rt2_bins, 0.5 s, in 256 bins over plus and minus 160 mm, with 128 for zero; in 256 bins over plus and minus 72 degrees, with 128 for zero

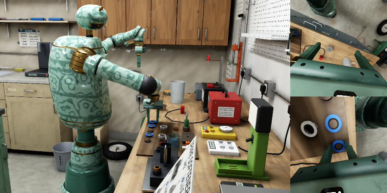R 388 -4 29, 0 0 -100, -99 14 0, 40. L 309 341 310, 0 0 -100, 0 100 0, 110. Base. Camera 276 -1489 542, 4 97 -24, 100 -4 1

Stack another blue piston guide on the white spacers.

0 129 92 171 128 128 128 182 128 128 128 128 128 128 0 128 128 128
